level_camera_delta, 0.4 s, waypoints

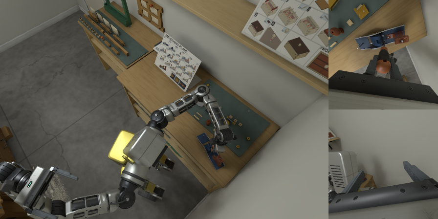R -368 638 31, 92 24 -31, -30 -7 -95, 110. L 223 1129 327, -12 99 2, -5 1 -100, 31. Base. Camera 1321, -6 88 46, 100 7 0

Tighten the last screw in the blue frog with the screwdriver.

R500500500 L501500499501396499469 B500500500
